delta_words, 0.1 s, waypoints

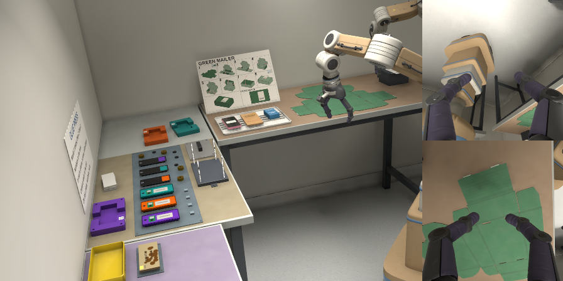R 777 683 2250, 0 100 0, -17 0 -99, 41, tips 0 -29 146, 0 28 147. L 408 637 1595, 19 97 15, -64 0 77, 69, tips 0 43 146, 0 -42 147. Base. Camera 810, -5 39 92, 99 12 0

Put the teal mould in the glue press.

R left 1 down 1 cw 1 open 1t500500500i500500500 L down 1 tipaway 0 open 2t500500500i500500500 B540522516
